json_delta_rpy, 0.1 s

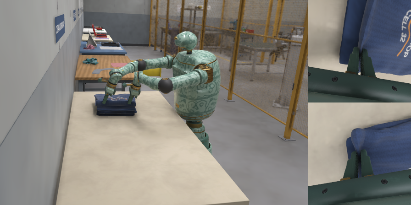R 693 -53 103, 35 -15 -93, -15 -98 10, 8. L 519 -21 101, 23 -31 -92, -15 -95 28, 6. Base. Camera 1030 1935 741, -32 -90 -30, -95 32 5

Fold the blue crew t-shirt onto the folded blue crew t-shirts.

{"right": {"position": {"x": 1.0, "y": 3.3, "z": -4.3}}, "left": {"position": {"x": 1.0, "y": 3.6, "z": -3.9}, "grip": 0.04}}
